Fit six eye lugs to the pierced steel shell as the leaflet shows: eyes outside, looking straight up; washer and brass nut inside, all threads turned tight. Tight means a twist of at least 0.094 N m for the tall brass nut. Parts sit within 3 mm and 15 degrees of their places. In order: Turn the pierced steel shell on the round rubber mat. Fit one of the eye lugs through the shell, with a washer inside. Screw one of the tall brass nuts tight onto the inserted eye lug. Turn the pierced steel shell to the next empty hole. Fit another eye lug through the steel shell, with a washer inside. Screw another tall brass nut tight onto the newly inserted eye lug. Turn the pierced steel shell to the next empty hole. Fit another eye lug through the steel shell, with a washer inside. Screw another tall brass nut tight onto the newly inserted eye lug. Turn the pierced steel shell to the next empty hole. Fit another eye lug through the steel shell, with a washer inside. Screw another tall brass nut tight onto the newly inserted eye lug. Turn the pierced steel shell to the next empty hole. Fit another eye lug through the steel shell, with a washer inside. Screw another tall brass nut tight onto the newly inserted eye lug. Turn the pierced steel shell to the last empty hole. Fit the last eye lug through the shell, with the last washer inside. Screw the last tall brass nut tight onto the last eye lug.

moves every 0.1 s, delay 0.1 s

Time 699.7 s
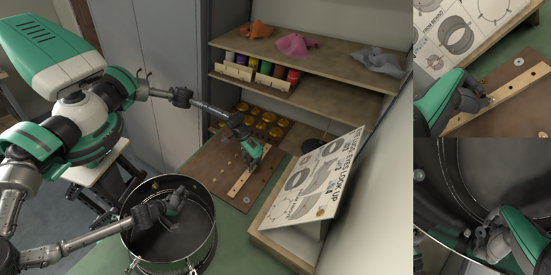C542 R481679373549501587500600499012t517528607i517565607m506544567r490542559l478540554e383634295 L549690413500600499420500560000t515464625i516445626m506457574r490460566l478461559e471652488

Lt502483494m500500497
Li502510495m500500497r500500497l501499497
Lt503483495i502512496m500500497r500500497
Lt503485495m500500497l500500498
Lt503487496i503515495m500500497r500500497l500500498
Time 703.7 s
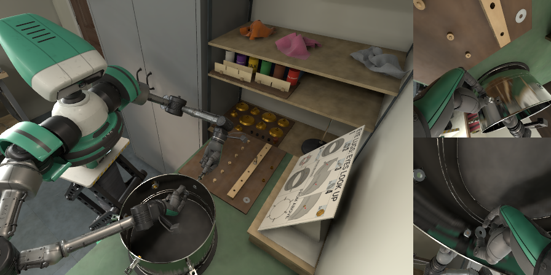C542 R481679373549501587500600499012t517528607i517565607m506544567r490542559l478540554e383634295 L500678395451500413500400500000t516461624i516447626m506455562r490457556l478458551e461668493

L500500500
hold
L500499499
L500497496501499499500
L500496494502497499500
L500496492502497499500
L499498492502498499500
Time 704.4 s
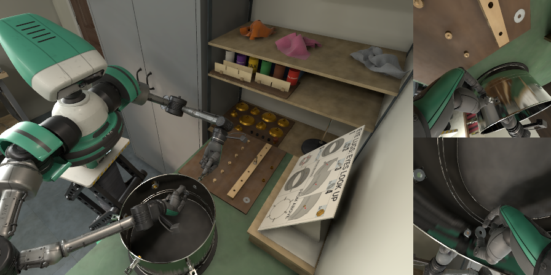C542 R481679373549501587500600499012t517528607i517565607m506544567r490542559l478540554e383634295 L500678393452501412499400499000t516461624i516447626m506455562r490457556l478458551e461668493

L497500494501499499500
L496501496
hold
hold
hold
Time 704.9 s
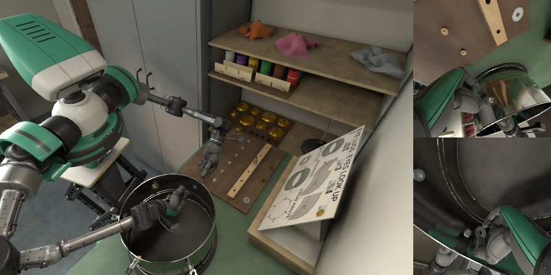C542 R481679373549501587500600499012t517528607i517565607m506544567r490542559l478540554e383634295 L499678390454503411498400497000t516461624i516447626m506455562r490457556l478458551e461668492

L499501499
L497502498
L496502497
L496502497
L495501497
L496501497
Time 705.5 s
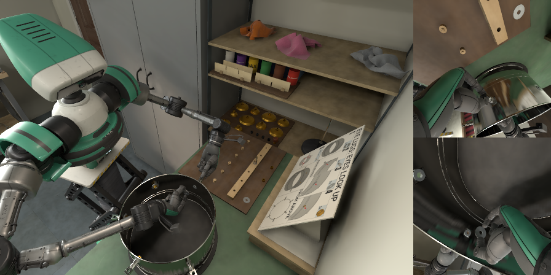C542 R481679373549501587500600499012t517528607i517565607m506544567r490542559l478540554e383634295 L498679389454504411498400497000t516461624i516447626m506455562r490457556l478458551e461668492

L497500497
L498500497
hold
L500499499
hold
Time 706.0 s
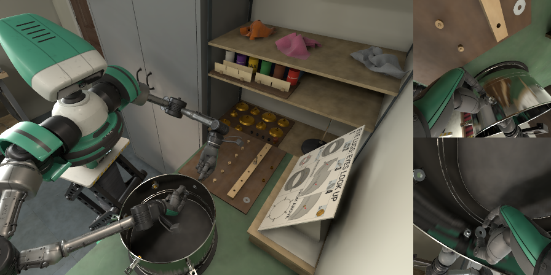C542 R481679373549501587500600499012t517528607i517565607m506544567r490542559l478540554e383634295 L497679388454503411498400497000t516461624i516447626m506455562r490457556l478458551e461669491

hold
hold
L499500498
L498500497
L497499496
L497499496
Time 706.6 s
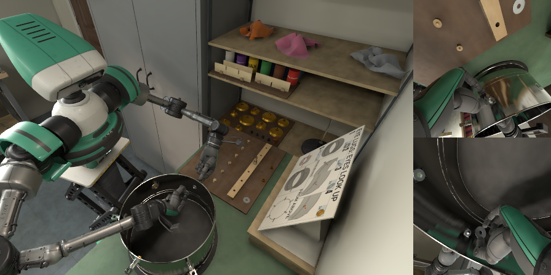C542 R481679373549501587500600499012t517528607i517565607m506544567r490542559l478540554e383634295 L496679387454503411498400497000t516461624i516447626m506455562r490457556l478458551e461669491

L498499497
hold
hold
hold
R506498501501501499500
R511497501501502499500
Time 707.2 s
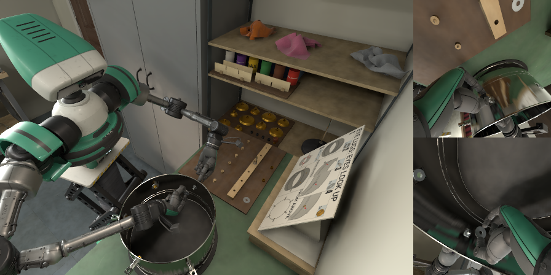C542 R481679373549501587500600499012t517528607i517565607m506544567r490542559l478540554e383634295 L496679386454504411498400497000t516461624i516447626m506455562r490457556l478458551e461669490

R514496501501503500500
R514497502501503500500
R509499504
R504501505
R500502505500501500500
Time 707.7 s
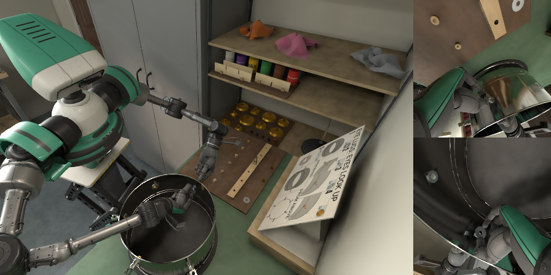C542 R487678374553499585501600501012t517528607i517565607m506544567r490542559l478540554e387634296 L496679386454503411498400497000t516461624i516447626m506455562r490457556l478458551e461669490

R500501504
R500501503
R500501503
R500501503
R500501503
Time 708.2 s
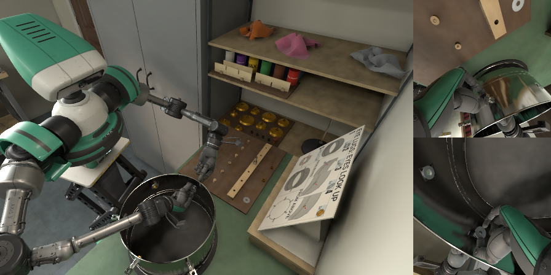C542 R487679376553499585501600501012t517528607i517565607m506544567r490542559l478540554e388634296 L496679386454503411498400497000t516461624i516447626m506455562r490457556l478458551e461669490

R500501502
R500500502
R501500502
R502499503
hold
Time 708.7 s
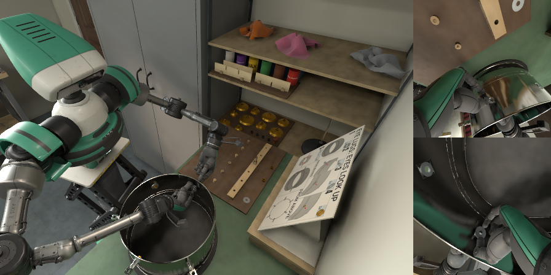C542 R487679377553499585501600501012t517528607i518565607m506544567r490542559l478540554e389635296 L496679386454504411498400497000t516461624i516447626m506455562r490457556l478458551e461669490

hold
hold
R501499503
R503499505
R502499505
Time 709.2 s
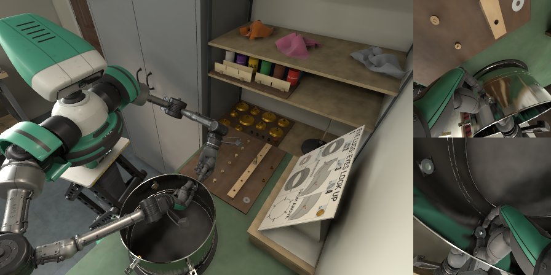C542 R488679379553499585501600501012t517528607i518565607m506544567r490542559l478540554e390635297 L495679386454504411498400497000t516461624i516447626m506455562r490457556l478458551e461669490

hold
Rt500502499i500497500r500500501l501500501
Rt501503499i501496500r499500500l501500500
Rt500502499i500497500r500500499 Lt502489496i502510496
Rt500501500i500499500r500500499l500500499 Lt501496499i501503499
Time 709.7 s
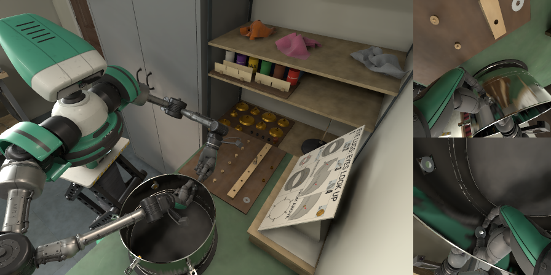C542 R488679379554499584500600501012t517528607i518565607m506544567r490542560l479540554e391634297 L496679386454504411498400497000t516461624i516447626m506455562r490457556l478458551e461669490

Rt499500500i500501500 Lt500501500i500499500
Rt499498500i500502500 Lt500501500i500499500
Rt499497500i499503500 Lt500502500i499499500
Rt499496500i499504500 Lt500502500i499498500
Rt499495500i499505500 Lt500506500i499493500m500500502r500501501l500501501
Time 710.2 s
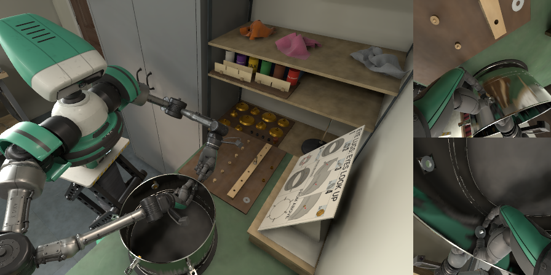C542 R488679379553499584501600501014t516526606i517567607m506544567r490542559l478540553e391634297 L496679386454504411498400497000t516464625i516444626m506455562r490457556l478458551e461669490

Rt500496500i500505500 Lt500510500i499487499m500503504r500502504l501503503
Rt500497500i499504500 Lt500511500i499486499m500503506r500501503l501503504
R501500501i499503501 Lt499507500i499492500m500501504r500501507l501501505
Lm500500504l500500503
Rt501501500i500500501m500499507r500499507l500499506 Ll500500502
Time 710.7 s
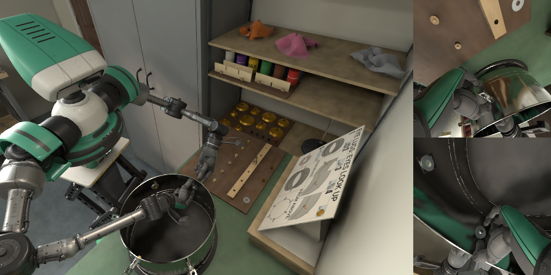C542 R488679379553499585501600501021t516522606i517571606m506544567r490542559l478540553e391635297 L495679386454503411498400497017t515475625i515430626m506457568r490459562l478461556e461669490

Rt501504499i500497500m500499505r500499505l501499504 Li500501500m500500502r500500502l500500502
Rt501506499i501495499m500500499r499500500l501500500 Lm500500502r500500502
Rt500500501i500501502m500500503r500500502l500500502 Lm500500502l501500502
Rr500500502l500500502 L502500502m500500502
Rt500496501i499505502r500500502l500500502 L503500504m500500502
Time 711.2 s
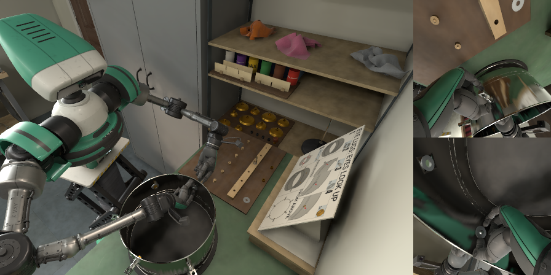C542 R488679379553499585500600501016t517525606i517568606m506543572r490541564l479539557e391635297 L496679386454503411498400497017t515476625i515430626m507457571r490460566l479461559e461669490

R499500499t500497501i499504502r500500502l500500501 L504499508l500500501
R498500495t500499500i499504502l500500501 L505498513500501499500m500499502
R496500490 L505494519500504496500
R494498485i500500499 L504489523501506492500
R492497481499498499500i500498499 L501483527501509489500
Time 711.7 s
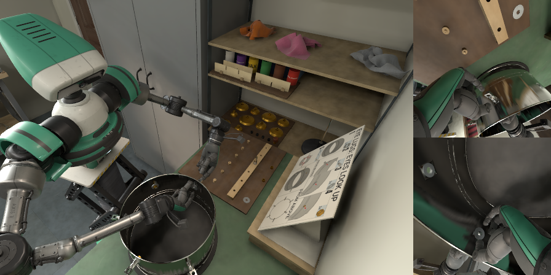C542 R487679376553499585500600501021t517522606i516573609m506543575r490541566l478539559e389635296 L498678392451505413495400497018t515476625i515430626m507457574r490460566l478461560e461668493

R491495479497496498500 L499478531502512486500
R493493481494493496500 L496473534502516482500
R496489485491490494500 L494470536503518480500
R498485489487486491500 L493469537503519479500
R500482493484483490500 L493468537502519479500
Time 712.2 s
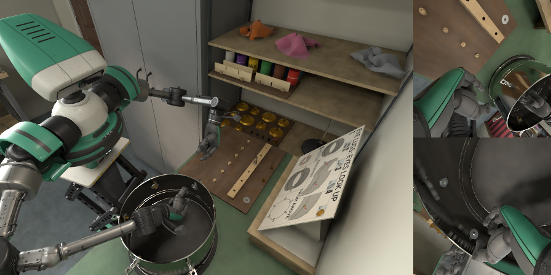C542 R484675367543504590508599491020t517522606i517571608m506543575r490541566l478539559e383634295 L495665410436526428465406498018t515476625i515430626m507457574r490460566l478461560e462660502

R501481496483481489500e509488501 L492468536502519479500e498477521
R501479497482480488500 L492468536503519479500
R501479497481480488500 L491468536503519479500
R501479498481480488500 L491468537502519479500e492475523
R501479499482479488500 L490468537502519479500e489471526
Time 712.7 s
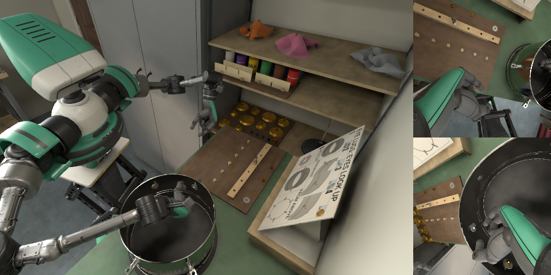C542 R483666365514528595536588468020t517522606i517571608m506543575r490541566l478539559e387628295 L491650430431555453433427511018t515476625i515430626m507457574r490460566l478461560e461648512

R501479499482479488500 L490468537503518479500e487474524
R502480497481480488500 L490468536503518479500e486480520
R503482496481480488500 L490468536503519479500e484481519
R504487494482479488500 L489469535502518480500
R505490492483479488500 L489471534502517481500
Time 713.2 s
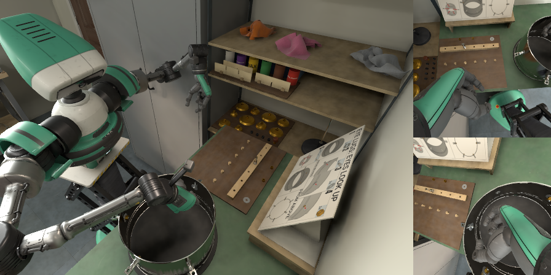C542 R483658363490558581566565462020t517522606i517571608m506543575r490541566l478539559e393623297 L486635450447581477417455533018t515476625i515430626m507457574r490460566l478461560e453636525

R507493490483479488500 L491475530502515484500
R508495488483478488500 L493480524502512487500
R509498487483478488500 L495486517502509491500
R509498486483478488500 L497491511501506494500
R509498486484478488500e504494502 L499495506500503497500
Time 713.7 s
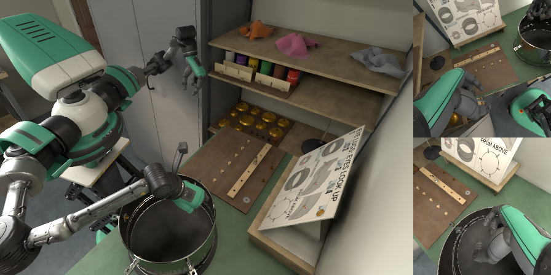C542 R486656356479582553590537478020t517522606i517571608m506543575r490541566l478539559e397620299 L482624463465593490418475551018t515476625i515430626m507457574r490460566l478461560e442627534

R508498487484478488500
R507499487483478488500
R507498487483478488500
R507499487484478488500
R507499487484478488500
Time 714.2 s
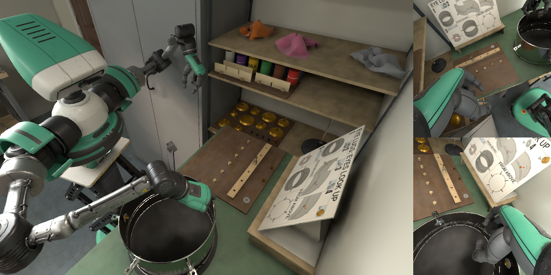C542 R491656348484597518599514509020t517522606i517571608m506543575r490541566l478539559e399618300 L482624464466594490418476552018t515476625i515430626m507457574r490460566l478461560e440626535

R506500487483478488500
R506500487483478488500
R506500487484479488500
R506500487485479488500e491500496
R504500488486482490500 Le498498501
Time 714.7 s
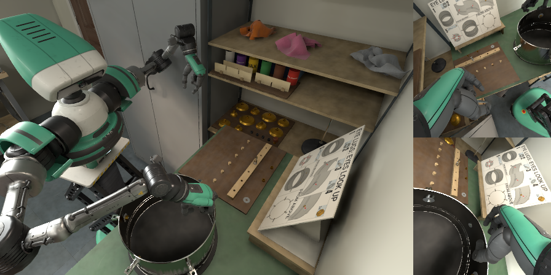C542 R495656340506599487589501545020t517522606i517571608m506543575r490541566l478539559e397620299 L482624464466594490418476552018t515476625i515430626m507457574r490460566l478461560e440626535

R503500490488485492500
R503500493492489494500
R502501495495493496500
R501500497498496498500
R500500499
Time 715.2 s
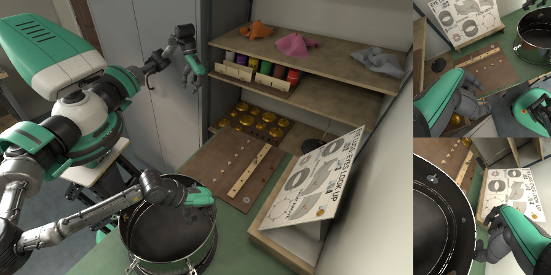C542 R498656335521594474578500563020t517522606i517571608m506543575r490541566l478539559e394620298 L482624464466594490418476552018t515476625i515430626m507457574r490460566l478461560e440625535

R500500500500500500500
hold
hold
B500502508
B499505522
L500500501 B498509538
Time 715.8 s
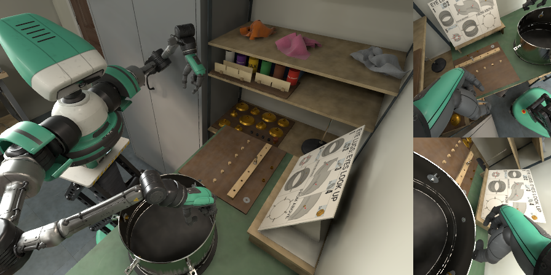C542 R498656336522594474577499564020t517522606i517571608m506543575r490541566l478539559e394620298 L482624465466594490418476551018t515476625i515430626m507457574r490460566l478461560e439626536

B496512551
B495514563
B495516570
B495517574
B495517573
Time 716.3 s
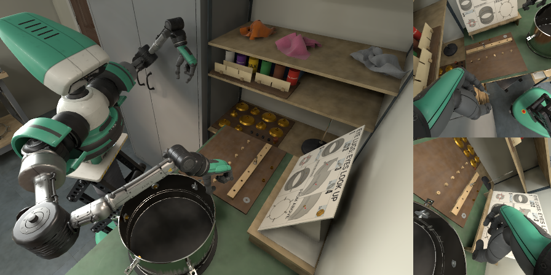C542 R512656367526594479563500577020t517522606i517571608m506543575r490541566l478539559e417620309 L472624490469594484409476535018t515476625i515430626m507457574r490460566l478461560e416626551

B495515570
B496514561
B496511550
B498508535
B499504519
